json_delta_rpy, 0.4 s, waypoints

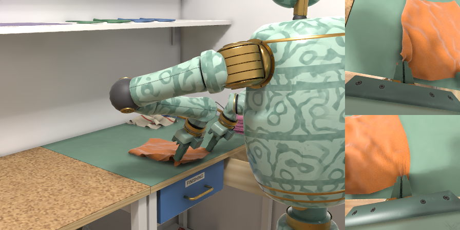R 457 -43 817, 48 16 -86, 32 -95 1, 2. L 420 142 834, 48 9 -87, 19 -98 0, 2. Base. Camera -603 995 1312, 75 -61 -24, -63 -78 0

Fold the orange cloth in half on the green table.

{"right": {"position": {"x": 1.0, "y": -0.8, "z": 9.5}, "rotation": {"roll": 0.4, "pitch": 0.3, "yaw": -1.5}, "grip": 0.04}, "left": {"position": {"x": 0.3, "y": 0.0, "z": 8.6}, "grip": 0.00}, "base": {"forward": 0.1, "left": 0.1, "turn_left": 0.0}}
